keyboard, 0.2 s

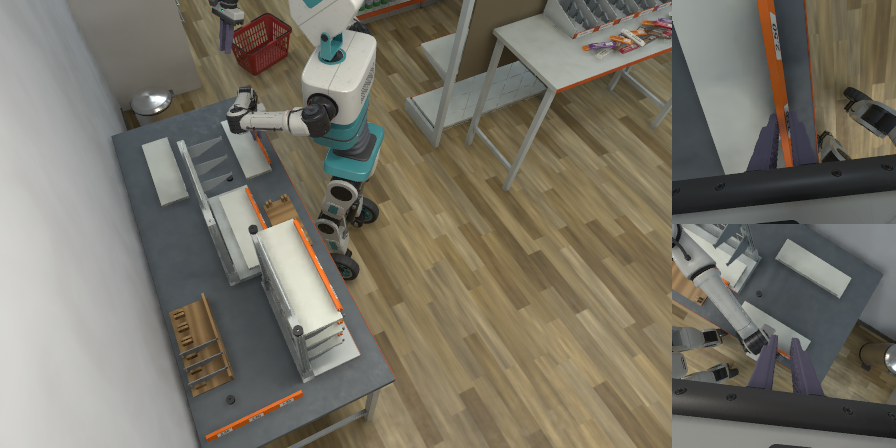R -446 1212 1602, -22 94 -26, -74 1 67, 20. L -385 1665 1564, 3 100 2, 91 -3 42, 16. Base. Camera 1709, -1 84 54, 100 1 0

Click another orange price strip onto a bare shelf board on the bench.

L> f5 x16
